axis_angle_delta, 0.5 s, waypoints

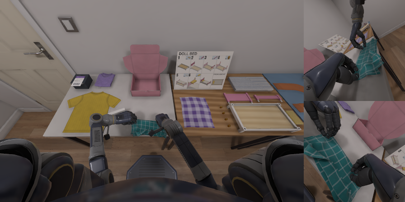R 370 -51 798, 1 0 -100, 94 33 1, 5, tips 16 38 123, 21 57 124, 4 58 125, -13 59 121, -28 60 109. L 384 127 800, 14 -39 -91, -30 86 -42, 5, tips 15 -37 125, 21 -57 125, 4 -57 125, -12 -58 122, -28 -60 110. Base. Head 0 56. Camera 102 0 1486, 56 0 -83, 0 -100 0

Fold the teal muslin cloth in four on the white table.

right position: 0.0 0.0 -0.1; gripper: 0.9; thumb: -0.1 -0.4 0.1; index: 0.0 0.0 0.0; middle: 0.0 0.1 0.0; ring: 0.0 0.1 0.0; little: 0.0 0.1 0.0
left position: -0.1 0.0 -0.4; rotation: 0.82 0.45 0.35 0.9; gripper: 1.7; thumb: -0.1 1.1 0.2; index: 0.0 0.0 0.0; middle: 0.0 0.0 0.0; ring: 0.0 0.0 0.0; little: 0.0 0.0 0.0
base: 0.0 0.0 0.0
